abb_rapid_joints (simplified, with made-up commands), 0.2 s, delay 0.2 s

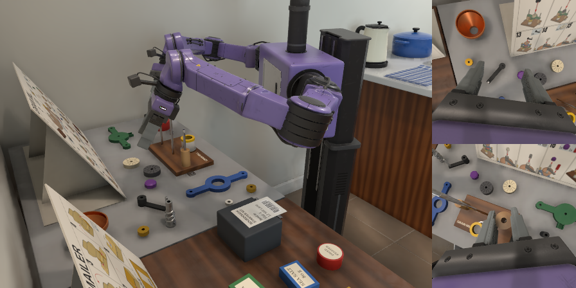R joints 90 56 104 117 -68 -77 -149, 512 -94 198, 36 49 -79, 80 -60 0, 27. L joints 108 65 89 114 -70 -97 -100, 548 262 216, 51 0 -86, 1 -100 0, 72. Torso joints 645. Base. Camera 489 1142 613, -13 -89 -44, -99 16 -2
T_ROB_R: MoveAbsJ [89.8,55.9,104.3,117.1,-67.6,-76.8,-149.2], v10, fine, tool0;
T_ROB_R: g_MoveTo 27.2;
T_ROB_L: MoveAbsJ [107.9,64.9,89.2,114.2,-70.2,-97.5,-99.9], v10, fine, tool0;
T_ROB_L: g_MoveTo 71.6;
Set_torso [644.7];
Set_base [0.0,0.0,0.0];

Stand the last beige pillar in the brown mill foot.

T_ROB_R: MoveAbsJ [88.8,56.1,103.6,117.4,-69.1,-75.5,-149.6], v30, fine, tool0;
T_ROB_R: g_MoveTo 17.2;
